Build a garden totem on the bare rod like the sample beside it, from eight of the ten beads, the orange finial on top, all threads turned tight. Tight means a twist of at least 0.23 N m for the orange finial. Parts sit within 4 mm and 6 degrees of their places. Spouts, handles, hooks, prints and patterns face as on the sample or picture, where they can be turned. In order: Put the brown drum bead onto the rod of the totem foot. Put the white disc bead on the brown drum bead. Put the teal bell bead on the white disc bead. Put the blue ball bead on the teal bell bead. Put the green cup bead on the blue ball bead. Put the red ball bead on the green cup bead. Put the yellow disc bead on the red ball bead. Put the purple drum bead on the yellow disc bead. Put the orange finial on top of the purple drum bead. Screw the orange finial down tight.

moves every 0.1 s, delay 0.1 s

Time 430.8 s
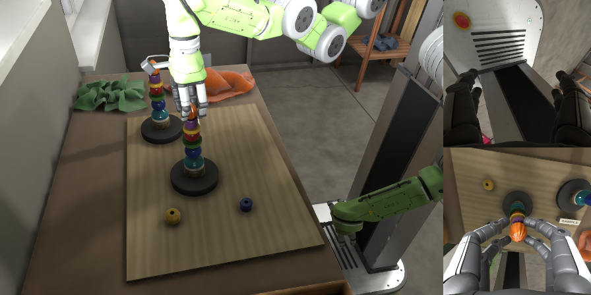C541 R486611409500600500460500591028t519478646i518522646m482523646r482477646e544571453 L609744430524582551480452586126t518574647i518426647m482426647r482574647e651641398

R501500502500447500500i500506501m500507501r500494501
R501500501499445500500m500499501
R501498501499445500500t500499500r500501500
R501499501500444501500
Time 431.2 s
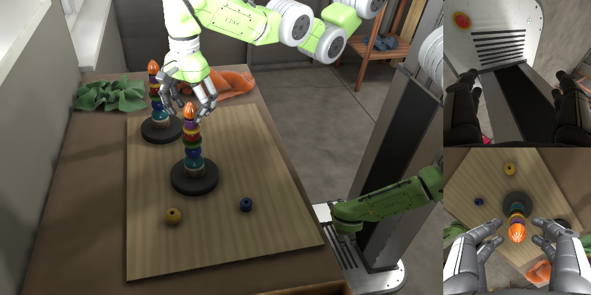C541 R486611409500600499407501536047t518469646i518532647m482534647r482467647e543576453 L609744430524582551480452586126t518574647i518426647m482426647r482574647e651641398

R501499501500445501500
R501500501500445500500
R501500502500445500500
R501499502500445500500
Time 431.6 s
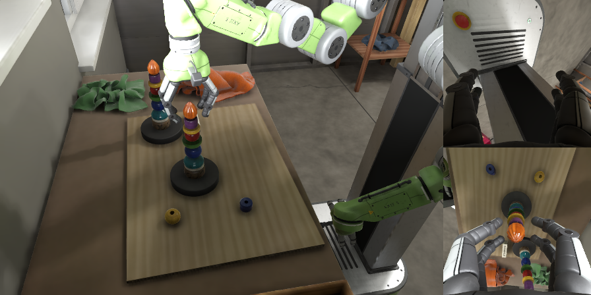C541 R486611409500600499411500454048t518469646i518532647m482532647r482468647e543576453 L609744430524582551480452586126t518574647i518426647m482426647r482574647e651641398

R501499501500445500500
R501499501500445500500
R501499501500445501500
R501499501500445501500
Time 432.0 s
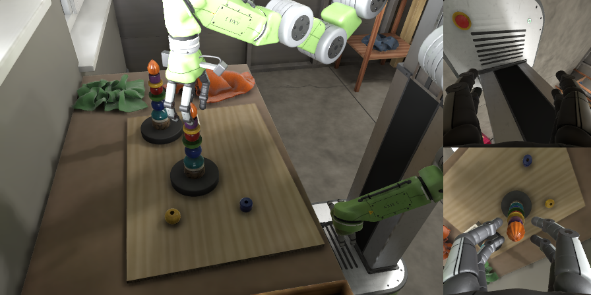C541 R486611409500600499474499403048t518469646i518532647m482532647r482468647e543576453 L609744430524582551480452586126t518574647i518426647m482426647r482574647e651641398

R501500501500445500500
R501500501500445500500
R501499501500445500500
R501499501500445501500
